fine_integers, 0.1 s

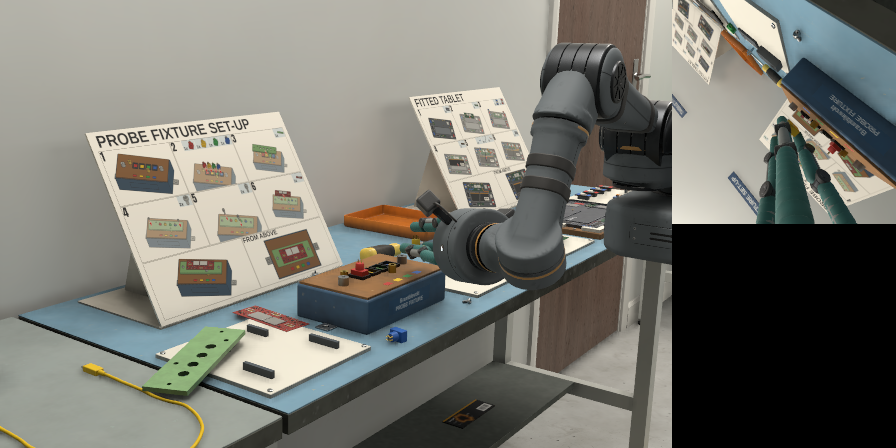R 346 407 105, 85 -50 -19, -15 13 -98, 26. Base. Camera -339 1498 429, 59 -77 -23, -79 -61 1
34593,40746,10548,-9735,17756,-14307,2626,0,0,0

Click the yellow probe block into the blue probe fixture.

34653,40824,8937,-10016,17418,-14560,2185,0,17,0
